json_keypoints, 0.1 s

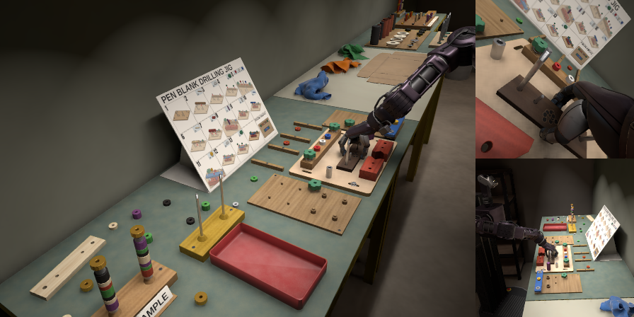R 499 -23 12, 0 0 -100, 96 29 0, 42, tips 13 13 104, 20 67 105, 5 68 105, -8 34 53, -18 33 48. Base. Camera -35 866 588, 67 -54 -51, -65 -76 -5
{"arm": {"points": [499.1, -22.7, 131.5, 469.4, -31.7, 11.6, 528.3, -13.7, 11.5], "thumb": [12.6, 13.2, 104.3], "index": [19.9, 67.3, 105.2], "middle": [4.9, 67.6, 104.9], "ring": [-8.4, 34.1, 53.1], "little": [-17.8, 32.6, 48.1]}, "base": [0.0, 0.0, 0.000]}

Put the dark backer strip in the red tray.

{"arm": {"points": [500.0, -22.6, 140.0, 477.5, -29.4, 20.0, 522.1, -15.8, 19.9], "thumb": [14.6, 35.2, 99.3], "index": [18.9, 53.3, 103.2], "middle": [4.9, 55.6, 101.9], "ring": [-8.4, 34.1, 51.0], "little": [-16.8, 33.6, 46.1]}, "base": [-0.1, 0.1, 0.000]}
